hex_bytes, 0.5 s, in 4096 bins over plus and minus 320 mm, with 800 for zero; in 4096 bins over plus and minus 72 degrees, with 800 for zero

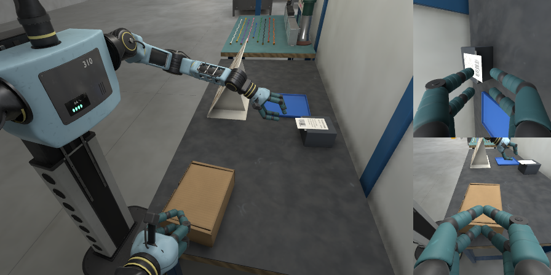R -97 461 289, 23 42 88, 97 0 -25, 0, tips 19 -5 131, 19 8 131, -19 4 130, -19 -9 130. L 262 510 790, 79 58 -21, -57 81 14, 24, tips 18 20 131, 19 -20 131, -19 -20 131, -19 20 131. Base. Camera 1435, -4 62 79, 100 6 0

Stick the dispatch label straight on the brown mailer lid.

800800800800800800FE98007F48018008077FF8008008008008008007F27F28138057ED7F2C9C800800800800800800800800800800800800800800800
